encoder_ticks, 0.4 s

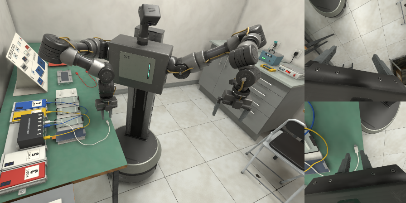R joints 110 9 -110 132 -65 4 170, 356 -89 52, -1 -1 -100, -66 75 0, 30. L joints -4 131 10 112 -76 39 122, 367 515 273, 0 0 -100, 0 100 0, 110. Torso joints 632. Base. Camera 1057 252 765, -79 -11 -60, -23 96 14
3294,2145,799,3554,1306,2096,3984,30,2001,3535,2162,3321,1181,2490,3436,110,632,0,0,2048

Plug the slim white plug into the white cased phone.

3281,2139,792,3544,1306,2084,3978,30,2001,3536,2163,3321,1181,2490,3436,110,632,0,0,2048
